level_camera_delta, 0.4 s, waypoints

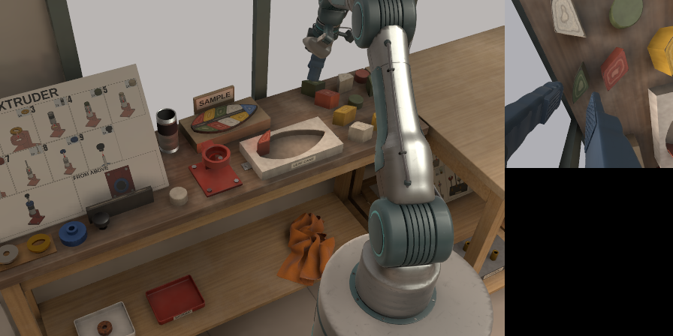R 187 969 1392, -14 99 1, -12 -1 -99, 37. Base. Camera 1049, 1 69 72, 100 -2 0

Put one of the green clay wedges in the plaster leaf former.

R499539500501500500500 B500500500
